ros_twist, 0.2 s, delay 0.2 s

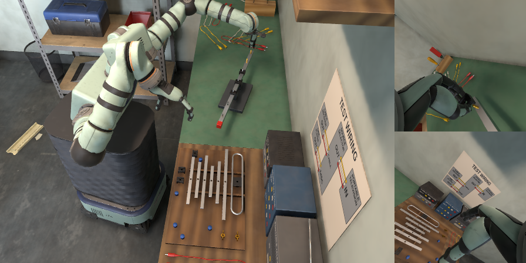R 484 -268 454, 0 1 -100, 100 0 0, 81, tips 13 -10 103, 18 89 104, 3 90 105. L 579 567 151, 0 2 -100, -6 -100 -2, 16, tips 13 -24 104, 18 -53 105, 3 -53 105. Base. Camera 750 -878 1134, -20 62 -76, 95 30 -1

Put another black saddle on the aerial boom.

right_twist: {linear: {x: 0.000, y: 0.004, z: 0.001}, angular: {x: 0.00, y: 0.00, z: 0.00}}
right_gripper: {position: 0.081}
right_thumb: {thumb_x: 0.000, thumb_y: 0.000, thumb_z: 0.000}
right_index: {index_x: 0.000, index_y: 0.000, index_z: 0.000}
right_middle: {middle_x: 0.000, middle_y: 0.000, middle_z: 0.000}
left_twist: {linear: {x: 0.000, y: 0.003, z: -0.002}, angular: {x: 0.00, y: 0.00, z: 0.00}}
left_gripper: {position: 0.001}
left_thumb: {thumb_x: 0.000, thumb_y: 0.000, thumb_z: 0.000}
left_index: {index_x: 0.000, index_y: 0.000, index_z: 0.000}
left_middle: {middle_x: 0.000, middle_y: 0.000, middle_z: 0.000}
cmd_vel: {linear: {x: 0.000, y: 0.000}, angular: {z: 0.00}}
